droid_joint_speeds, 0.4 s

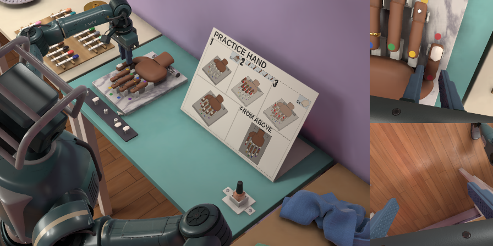R joints 117 28 68 110 65 90 38, 58 -589 950, 0 0 -100, 0 100 0, 110. L joints 93 79 -87 81 -91 97 -164, 423 544 856, -1 0 -100, -26 97 1, 25. Torso joints 250. Base. Camera 32 -912 2045, 27 65 -72, 91 -41 -3

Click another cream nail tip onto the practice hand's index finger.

[0.00, 0.00, 0.00, 0.00, 0.00, 0.00, 0.00, 0.00, 0.00, 0.51, 0.10, 0.97, 0.12, 0.09, 0.47, 0.77, 0.000, 0.000, 0.000, 0.000]
